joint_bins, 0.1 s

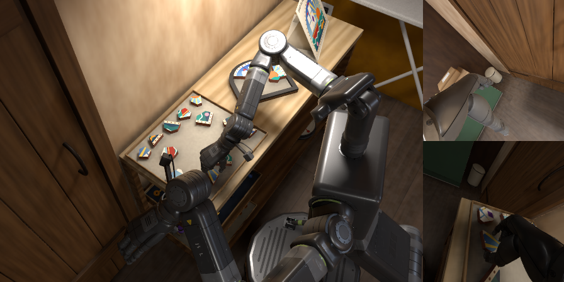R joints 106 29 -113 119 54 -47 62, 430 2 32, 0 0 -100, 71 71 0, 27, tips 15 17 125, 15 75 126, 6 43 74, -10 41 66, -21 40 59. L joints 131 64 -82 102 75 -115 66, 447 398 363, 0 -1 -100, -76 -65 1, 96, tips 15 12 123, 21 -106 124, 4 -106 125, -13 -107 122, -28 -104 102. Torso joints 217. Base. Camera 189 665 1240, 20 -54 -82, -95 -33 -1

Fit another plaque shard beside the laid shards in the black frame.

128 128 128 128 128 128 128 54 128 130 128 128 127 128 128 128 128 128 128 128 128 128 128 128 128 128 128 128 128 128 255 128 128 128 128 128 128 128 128 128 128 128 128 128 128 128 128 128 128 128
